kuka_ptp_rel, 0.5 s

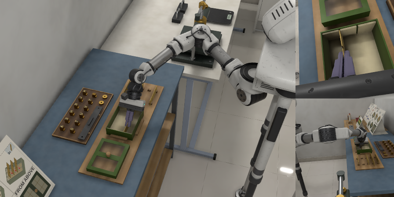R joints 39 105 -103 103 -48 44 -50, 728 232 40, -4 62 -78, 100 7 1, 1. Torso joints 557. Camera 212 1261 1314, 27 -67 -70, -93 -38 0

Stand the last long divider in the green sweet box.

PTP_REL {A1 0.35, A2 0.56, A3 0.78, A4 0.04, A5 0.52, A6 0.67, A7 0.10}
GRIP(20.4)
